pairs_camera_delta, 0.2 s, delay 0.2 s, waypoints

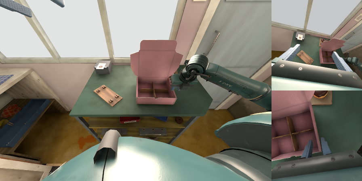R 236 -11 536, 2 41 91, 100 1 -2, 28. L -233 -207 220, 28 -20 94, 96 3 -28, 110. Base. Head -13 46. Camera 476, 0 -70 -72

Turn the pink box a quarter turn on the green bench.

R: position x=+3 y=+6 z=+6 rotation rx=+0.0 ry=+0.1 rz=+0.0 | base forward=-1 left=+0 turn_left=+0.0
